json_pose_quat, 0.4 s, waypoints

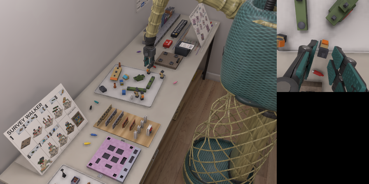R 687 -238 95, 0 0 -100, 95 -33 0, 32. Base. Camera 292 1290 1188, 23 -72 -66, -95 -30 1
{"arm": {"position": [0.687, -0.238, 0.095], "rotation": [0.002, 0.814, 0.581, -0.001], "gripper": 0.032}, "base": [0.000, 0.000, 0.000]}

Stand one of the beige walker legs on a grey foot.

{"arm": {"position": [0.688, -0.238, 0.073], "rotation": [0.002, 0.810, 0.586, -0.001], "gripper": 0.001}}
